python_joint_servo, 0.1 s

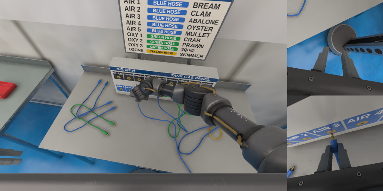R joints 59 -4 -91 50 -39 -42 135, 635 33 68, 50 7 -86, -16 -97 -18, 14. L joints 16 108 -70 119 -22 25 57, 222 491 236, 9 -54 -84, -75 -59 30, 30. Torso joints 924. Base. Head 0 54. Camera 123 0 790, 58 0 -81, 0 -100 0
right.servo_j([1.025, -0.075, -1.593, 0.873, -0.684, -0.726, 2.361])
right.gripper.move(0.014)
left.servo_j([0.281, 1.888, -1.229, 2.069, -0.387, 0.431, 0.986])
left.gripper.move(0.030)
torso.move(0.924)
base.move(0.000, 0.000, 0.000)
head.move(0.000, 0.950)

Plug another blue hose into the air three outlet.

right.servo_j([1.032, -0.087, -1.589, 0.823, -0.672, -0.695, 2.333])
right.gripper.move(0.000)
head.move(-0.002, 0.952)
